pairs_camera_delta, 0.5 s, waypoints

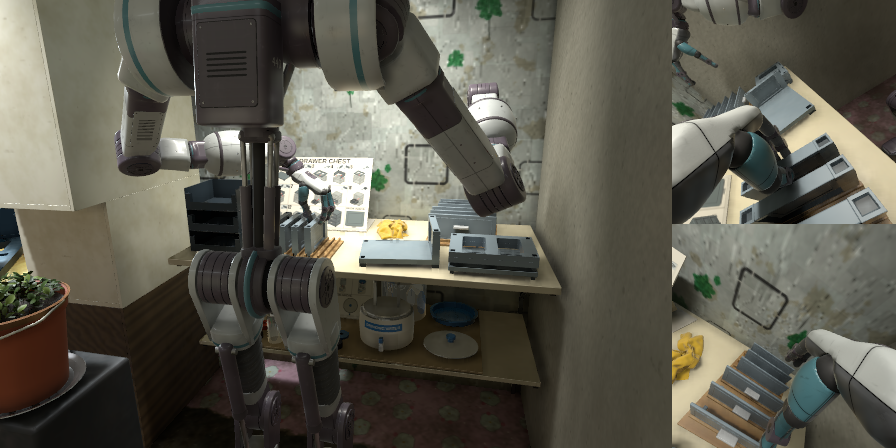R 457 -200 1556, 2 96 27, 26 -26 93, 119, tips 21 -14 152, 30 130 154, 6 130 155. L -68 -18 1535, 3 97 26, -97 -4 25, 15, tips 21 -41 153, 30 -76 154, 6 -77 155. Base. Camera 1253, -3 -96 -27

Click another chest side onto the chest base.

R: position x=+0 y=+0 z=+0 thumb thumb_x=+0 thumb_y=+0 thumb_z=+0 index index_x=+0 index_y=+0 index_z=+0 | L: position x=+3 y=-23 z=-8 rotation rx=+0.0 ry=-0.3 rz=-0.1 grip=-15 thumb thumb_x=+3 thumb_y=-23 thumb_z=-8 index index_x=+0 index_y=+14 index_z=-5 middle middle_x=+1 middle_y=+8 middle_z=-3 | base forward=+0 left=+0 turn_left=+0.0
